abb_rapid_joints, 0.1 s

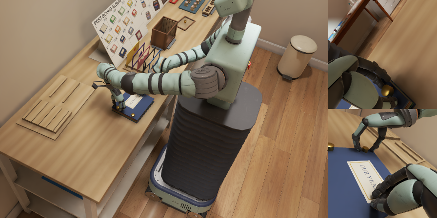R joints 21 21 -52 101 34 -57 55, 371 34 37, -8 33 -94, 88 47 9, 1, tips 13 32 105, 20 47 106, 5 46 105. L joints 70 23 -93 49 -115 116 -18, 438 175 39, 0 1 -100, 95 -30 0, 25, tips 13 -20 104, 22 -58 106, 5 -58 105. Torso joints 343. Base. Camera -69 1115 1322, 17 -62 -76, -91 -40 11
T_ROB_R: MoveAbsJ [21.3,21.0,-52.3,100.6,33.9,-56.9,54.8], vmax, fine, tool0;
T_ROB_R: g_MoveTo 1.4;
T_ROB_R: Set_thumb [13.0,32.2,104.7];
T_ROB_R: Set_index [19.6,46.6,105.8];
T_ROB_R: Set_middle [5.3,45.8,104.7];
T_ROB_L: MoveAbsJ [69.5,23.0,-93.2,48.5,-115.3,115.6,-18.4], vmax, fine, tool0;
T_ROB_L: g_MoveTo 25.2;
T_ROB_L: Set_thumb [12.6,-20.3,104.4];
T_ROB_L: Set_index [22.1,-58.5,105.7];
T_ROB_L: Set_middle [5.5,-57.7,105.2];
Set_torso [342.5];
Set_base [0.0,0.0,0.0];

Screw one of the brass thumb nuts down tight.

T_ROB_R: MoveAbsJ [21.2,20.9,-52.7,99.1,33.9,-55.9,54.3], vmax, fine, tool0;
T_ROB_R: g_MoveTo 7.3;
T_ROB_R: Set_thumb [13.1,32.0,104.6];
T_ROB_R: Set_index [19.7,45.9,105.3];
T_ROB_R: Set_middle [5.4,56.4,110.5];
T_ROB_L: MoveAbsJ [64.9,26.7,-83.3,47.9,-109.8,112.2,0.2], vmax, fine, tool0;
T_ROB_L: g_MoveTo 23.1;
T_ROB_L: Set_thumb [13.3,-21.3,104.5];
T_ROB_L: Set_index [20.0,-56.9,105.4];
T_ROB_L: Set_middle [5.5,-56.7,105.2];
Set_base [0.1,0.1,0.0];
